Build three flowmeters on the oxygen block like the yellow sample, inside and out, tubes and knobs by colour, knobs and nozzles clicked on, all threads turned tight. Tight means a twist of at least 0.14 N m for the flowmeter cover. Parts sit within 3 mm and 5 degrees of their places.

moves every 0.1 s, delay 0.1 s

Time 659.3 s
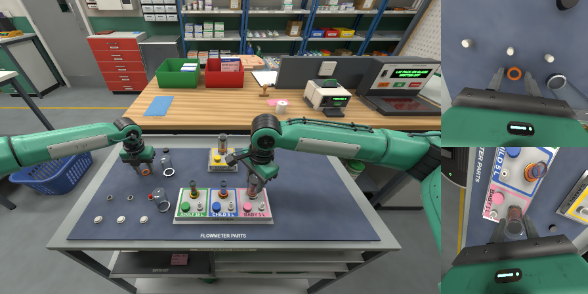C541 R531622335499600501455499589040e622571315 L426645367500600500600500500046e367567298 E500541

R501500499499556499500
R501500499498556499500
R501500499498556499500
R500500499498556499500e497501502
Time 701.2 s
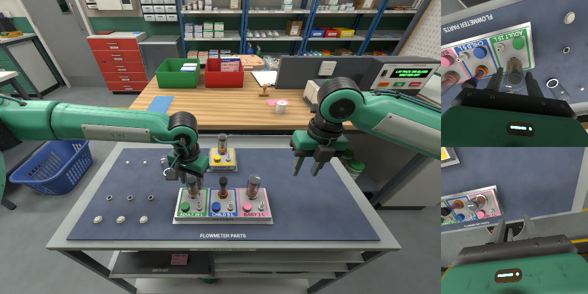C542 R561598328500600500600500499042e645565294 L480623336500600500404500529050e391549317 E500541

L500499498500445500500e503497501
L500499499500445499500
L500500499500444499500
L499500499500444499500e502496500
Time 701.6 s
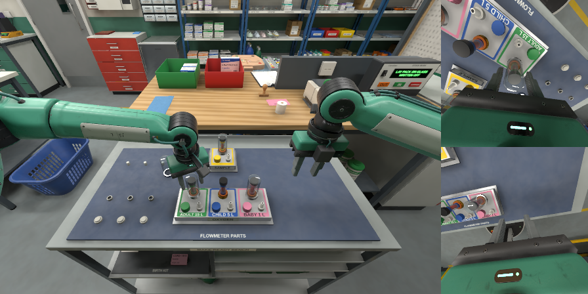C541 R561598328500600500600500499042e645565294 L480623336500600500414500449050e392547317 E500541

L499499499500444499500
L500498499500445500500
L500499499500462500500
L499500500500485500500
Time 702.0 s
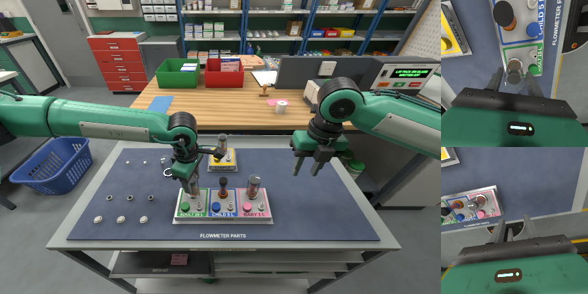C541 R561598328500600500600500499042e645565294 L480623336500600500479500402050e392546317 E500541

L499500499
hold
hold
hold
L499499499500523500485
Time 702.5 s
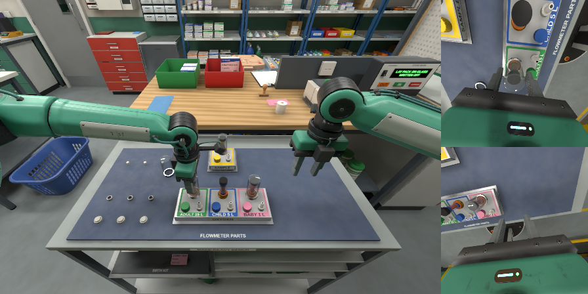C541 R561598328500600500600500499042e645565294 L480623336500600500492500400050e392546317 E500541

L499499499500546500500e499502500
L499500499500555500500
L499500499500556501500
L499500499500556501494
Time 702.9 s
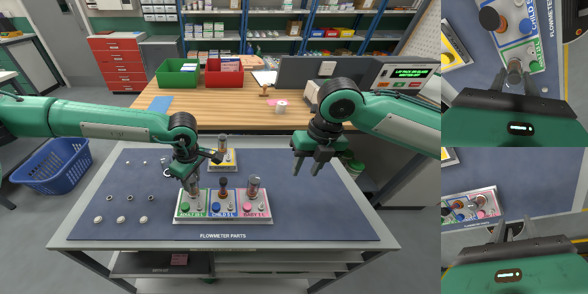C541 R561598328500600500600500499042e645565294 L480623336500600500442500418040e392547317 E500541

L499500499500556500500e499503500
L499500499500556501500
L499500499500556501500
L499499499500556501500
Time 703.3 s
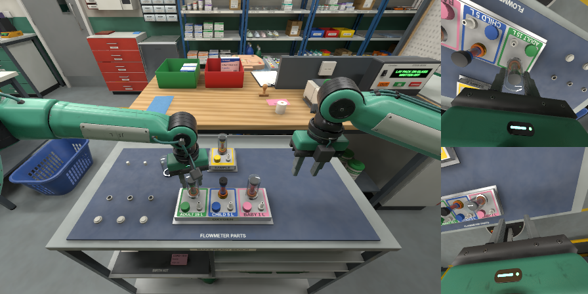C541 R561598328500600500600500499042e645565294 L480623336500600500401500488039e391548317 E500541

L499499499501557501500e501502501
L499499499501557501500
L499499499501556501500
L499499499501556501500
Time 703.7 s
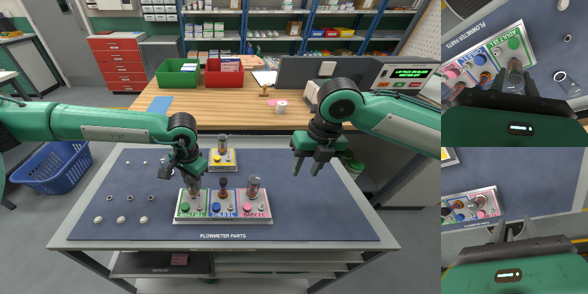C542 R561598328500600500600500499042e645565294 L480623335501600499425501566039e391550317 E500541

L499499499501556501500e502501501
L499499499501556501500
L499499499501556501500
L499499500502556501500
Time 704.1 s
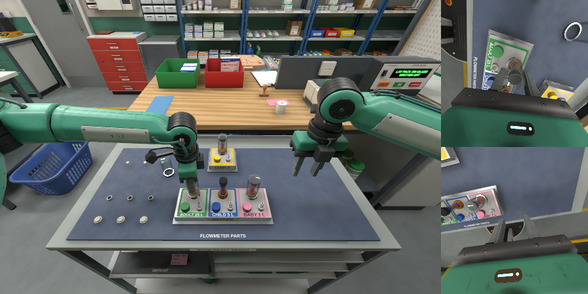C542 R561598328500600500600500499042e645565294 L480623335501600499498501600039e391551317 E500541

L499499500502556501500e502500501
L499499500502556501500
L499499499502556501500
L499499499501556500500
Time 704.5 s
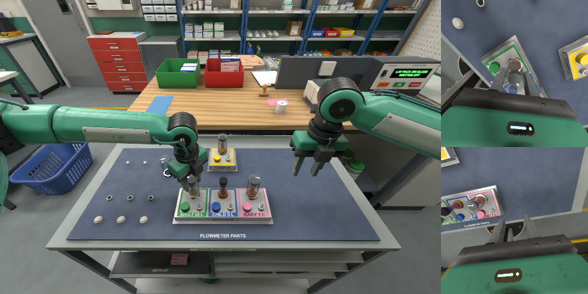C541 R561598328500600500600500499042e645565294 L480623336500600499573501569039e391552317 E500541

L499499499501556500500e500501500
L499499499501556500500
L499499499501556500500
L499499499501556500500e500502500
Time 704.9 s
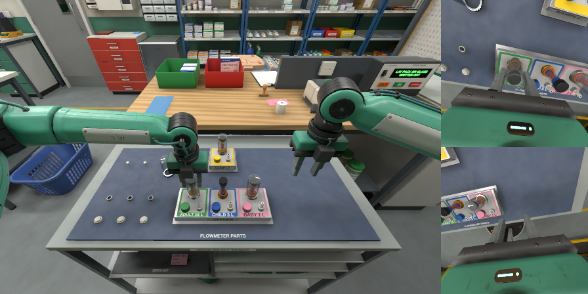C542 R561598328500600500600500499042e645565294 L480623336500600499598500482039e391554317 E500541

L499499499501556501500
L499499499501556501500
L499499499501553501500
L499499499501533500500e500500500
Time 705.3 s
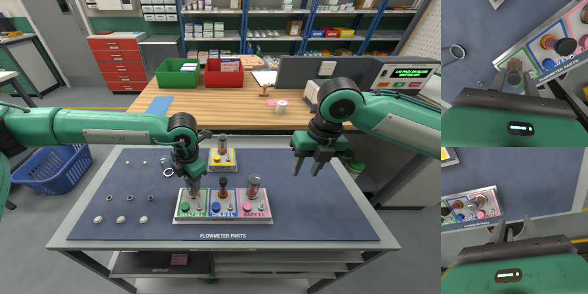C542 R561598328500600500600500499042e645565294 L480623335500600499562499421039e390554317 E500541

L499499499501512500500
hold
hold
L499499499501500500511
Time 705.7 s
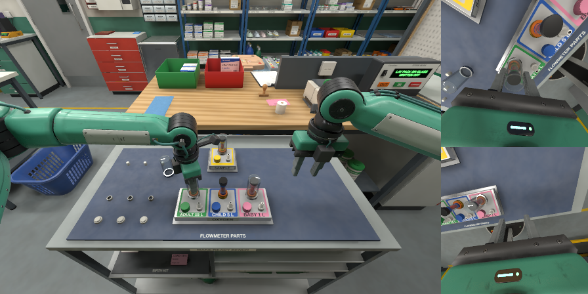C541 R561598328500600500600500499042e645565294 L480623335500600499535499407039e390555317 E500541

hold
hold
hold
L500500500500496500500
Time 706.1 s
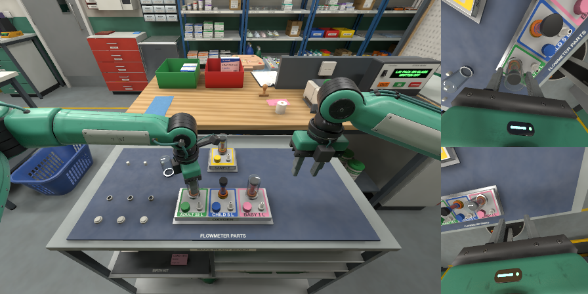C541 R561598328500600500600500499042e645565294 L480623336500600500535500406050e390554317 E500541

L500499500500477500500
L499499499500456500500
L499499499500446500500e500496500
L500500499500444499500
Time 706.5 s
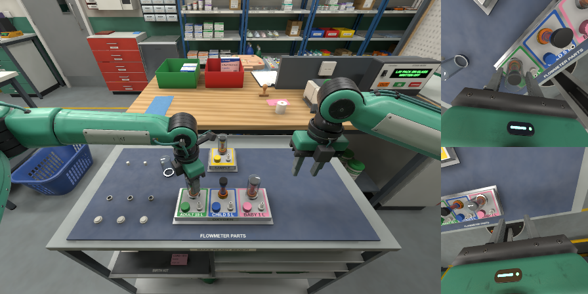C541 R561598328500600500600500499042e645565294 L480623336500600500564500423050e391555317 E500541

L500499499501444499500
L500499499500444500500
L500499499500444499500e500497500
L500500499500444499500
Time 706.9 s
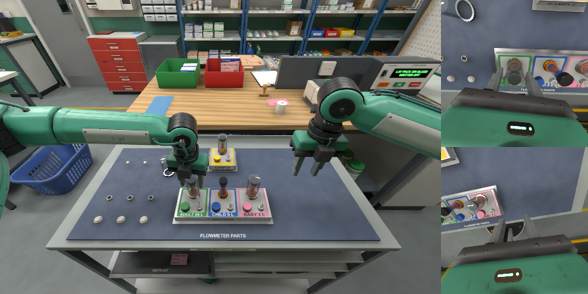C541 R561598328500600500600500499042e645565294 L480623336500600500600500496050e391553318 E500541

L499499499500444499500
L499499499500444500500
L499499499500444500500e503497501
L500500499500444499500
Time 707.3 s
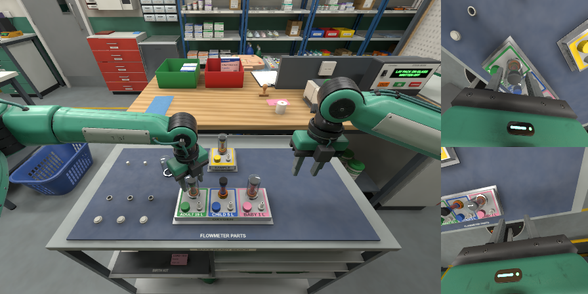C541 R561598328500600500600500499042e645565294 L480623336500600500570500571050e391553317 E500541

L500499499501444499500
L499499499501444499500e502496500
L499499499500444500500
L500499499500444499500
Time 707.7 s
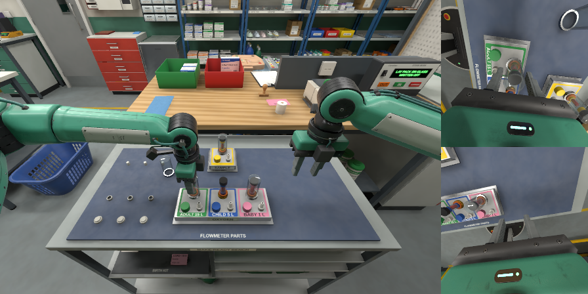C541 R561598328500600500600500499042e645565294 L480623336500600500494500600050e391551317 E500541

L500500499500444499500
L500499499500444499500e500498500
L499499499500444500500
L499499499500444500500
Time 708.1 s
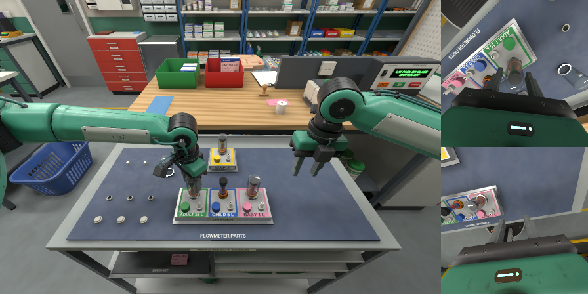C541 R561598328500600500600500499042e645565294 L480623336500600500416500554050e391550317 E500541

L500499499500444500500e503496501
L500499499500444499500
L500499499501444499500
L499500498500444500500e503497501
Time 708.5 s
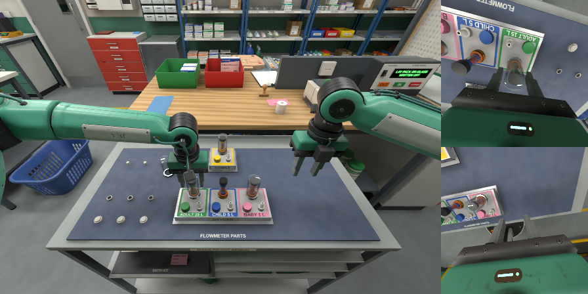C541 R561598328500600500600500499042e645565294 L480623336500600500401500485050e392549317 E500541

L499500499500444500500
L500499499500444499500
L500499499500444499500e501497500
L499499499500448500500
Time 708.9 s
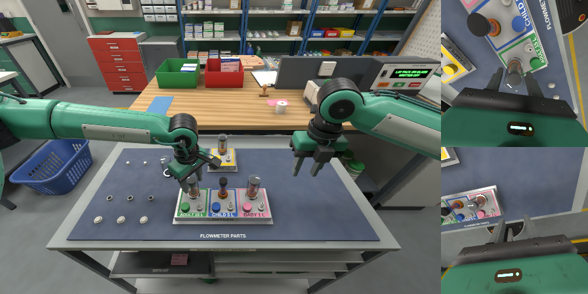C541 R561599328500600500600500499042e645565294 L480624336500600500454500411050e392547317 E500541

L499499499500467500500
hold
hold
hold
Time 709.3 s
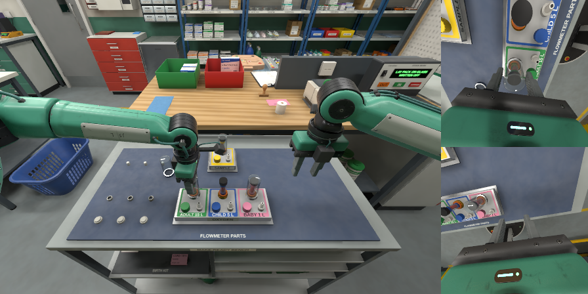C541 R561598328500600500600500499042e645565294 L480624336500600500492500400050e392547317 E500541

L500499499500523500485
L500499499500546500500
L499500499501555501500e501504501
L499500500501556501500
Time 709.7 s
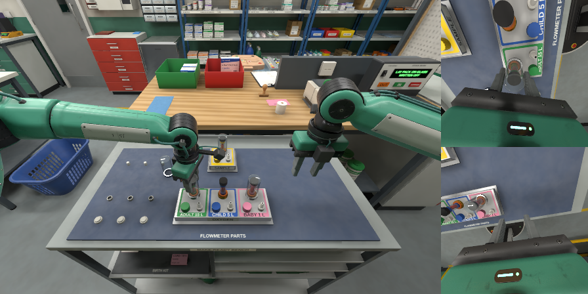C541 R561598328500600500600500499042e645565294 L480624336500600499460500408040e392548317 E500541

L499500500500556501500
L499500499500556500494e500503500
L499500500500556500500
L499500500500556501500
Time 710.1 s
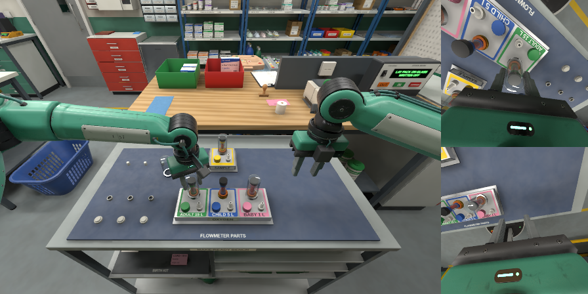C541 R561598328500600500600500499042e645565294 L480623336500600500405500468040e392549317 E500541

L499500500500556501500
L499500500500556501500e501501501
L499500500501556501500
L499500500501556501500
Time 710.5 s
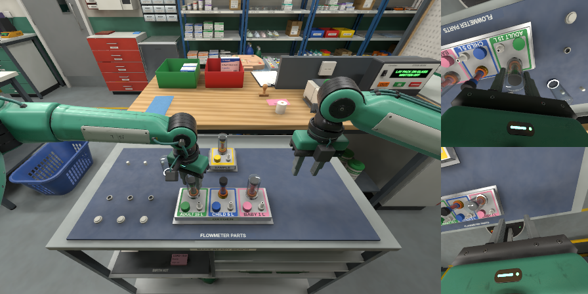C541 R561598328500600500600500499042e645565294 L480623336501600500413501549039e391550317 E500541

L499500500501556502500
L499500500501556502500e503501502
L500500500501556501500
L500500500501556501500
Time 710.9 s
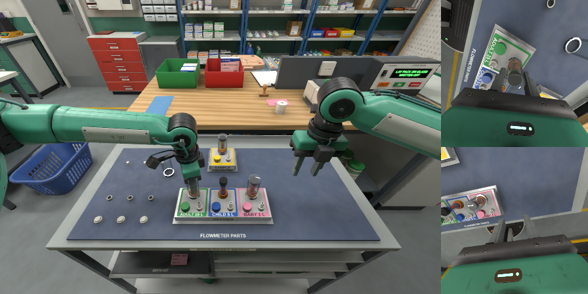C541 R561598328500600500600500499042e645565294 L480624336500600499477501597039e391552317 E500541

L500500500501556501500e501500501
L500500500502556501500
L500500500502557501500
L500500500501557501500
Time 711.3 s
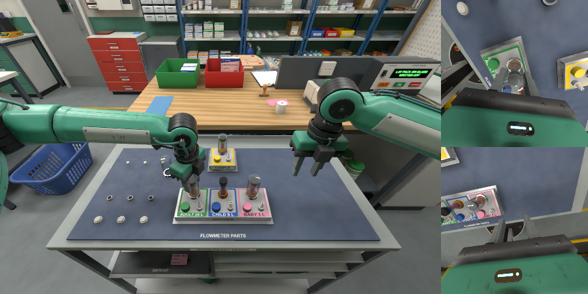C541 R561598328500600500600500499042e645565294 L480624336500600499556501583039e391552318 E500541

L500500499501556500500
L499500499501556500500e501499500
L499500499501556501500
L499500499501556501500
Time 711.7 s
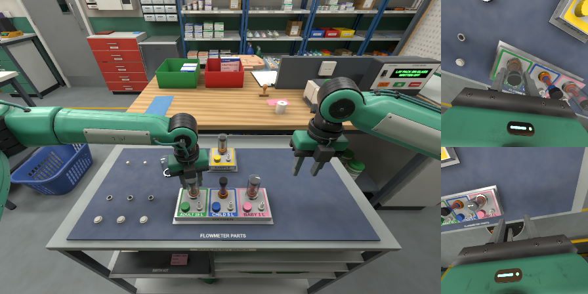C541 R561598328500600500600500499042e645565294 L480624336500600499599500513039e391553317 E500541

L499500499501556500500
L499500499501556501500
L499500499501556501500e502500501
L499500500501552500500
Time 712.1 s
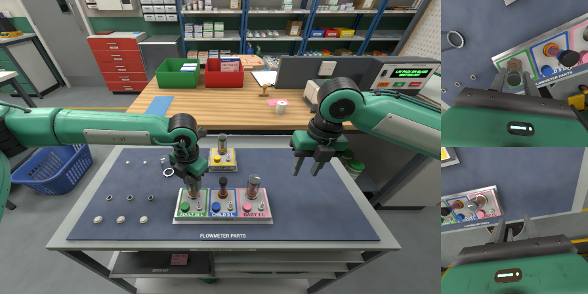C541 R561598328500600500600500499042e645565294 L480624336500600499576499435039e391554317 E500541

L499499500501533500500
L499499500501512500500
L499499500501502500500
hold
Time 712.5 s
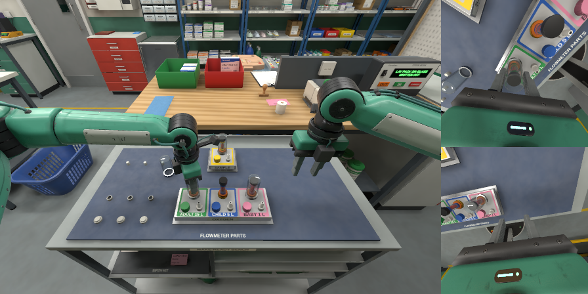C541 R561598328500600500600500499042e645565294 L480624336500600499536499407039e391554318 E500541

L499499500501500500511
hold
hold
hold
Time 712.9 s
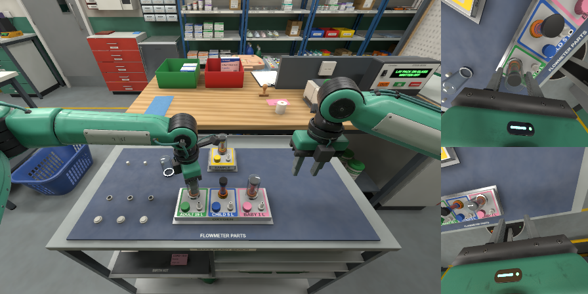C541 R561598328500600500600500499042e645565294 L480624336500600499535499406050e391554318 E500541

L500499498501496500500
L500499499501478500500
L500499499500458500500
L500500499500449499500e500498500
